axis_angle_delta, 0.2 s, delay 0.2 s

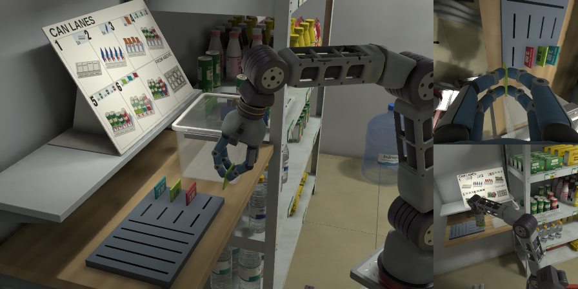R 772 -249 99, 13 -26 -96, 47 -84 29, 0, tips 18 -7 147, 18 8 146, -18 7 147, -18 -8 146. Base. Camera 1387 407 600, -59 -68 -44, -75 66 -1

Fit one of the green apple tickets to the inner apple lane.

position: -11.0 1.5 1.9; rotation: -0.49 0.71 0.51 1.6; gripper: 0.0; thumb: 0.0 1.2 -0.6; index: 0.0 -1.5 -0.7; middle: 0.0 -1.4 -0.7; ring: 0.0 1.5 -0.7
base: 0.0 0.0 0.0
